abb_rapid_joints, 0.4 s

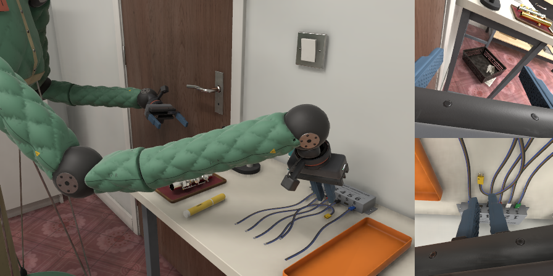R joints 36 1 3 74 20 -90 120, 978 -211 906, 33 33 -89, -85 51 -13, 15. L joints -30 31 10 120 -82 44 -63, 511 331 871, 64 -72 -26, -71 -68 16, 110. Torso joints 821. Camera 804 -964 1328, -11 93 -36, 99 12 0
T_ROB_R: MoveAbsJ [36.5,1.3,2.5,73.7,19.7,-90.2,119.6], vmax, fine, tool0;
T_ROB_R: g_MoveTo 14.5;
T_ROB_L: MoveAbsJ [-29.5,30.8,9.8,120.0,-81.6,43.7,-63.0], vmax, fine, tool0;
T_ROB_L: g_MoveTo 110.0;
Set_torso [821.2];

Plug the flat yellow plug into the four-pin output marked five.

T_ROB_R: MoveAbsJ [45.5,-0.2,-3.0,58.1,4.9,-99.8,136.2], vmax, fine, tool0;
T_ROB_L: MoveAbsJ [-29.6,30.8,9.9,120.1,-81.6,43.7,-63.0], vmax, fine, tool0;
